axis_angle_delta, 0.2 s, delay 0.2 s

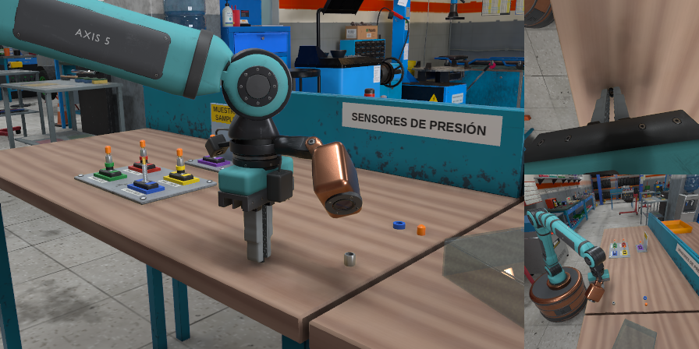R 792 -241 16, 0 0 -100, 83 56 0, 9. Camera 543 -873 296, 36 90 -25, 92 -38 -2

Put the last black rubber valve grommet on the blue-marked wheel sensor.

position: -0.3 1.7 2.2; rotation: -0.32 -0.50 0.80 0.6
